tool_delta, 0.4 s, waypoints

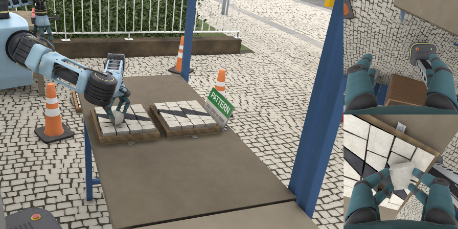R -187 706 1446, 0 100 0, -73 0 -68, 42, tips 19 -28 130, 19 30 131, -19 23 130, -19 -22 130. L -620 556 1916, 0 100 0, 62 0 -79, 112, tips 19 66 131, 19 -66 131, -19 -66 131, -19 66 131. Base. Camera 1646, 3 44 90, 100 -7 0

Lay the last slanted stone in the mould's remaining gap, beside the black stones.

R440460500501500423486t500514497i500477493m500486496r500514496 L500501500500500500500 B500500500
